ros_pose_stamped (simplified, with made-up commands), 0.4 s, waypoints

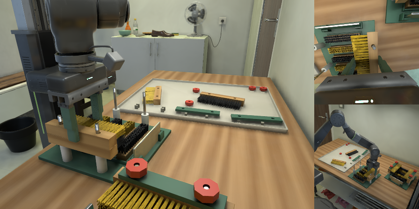R 427 -472 89, -1 0 -100, -9 -100 0, 63. Base. Camera 693 -799 301, -30 88 -38, 95 32 -1
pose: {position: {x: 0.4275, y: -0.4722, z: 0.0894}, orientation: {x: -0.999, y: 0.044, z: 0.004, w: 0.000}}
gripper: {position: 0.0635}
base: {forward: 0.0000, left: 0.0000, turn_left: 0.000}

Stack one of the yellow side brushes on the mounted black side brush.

pose: {position: {x: 0.4276, y: -0.4723, z: 0.0885}, orientation: {x: -0.999, y: 0.044, z: 0.005, w: 0.001}}
gripper: {position: 0.0745}
base: {forward: 0.0000, left: -0.0001, turn_left: 0.000}
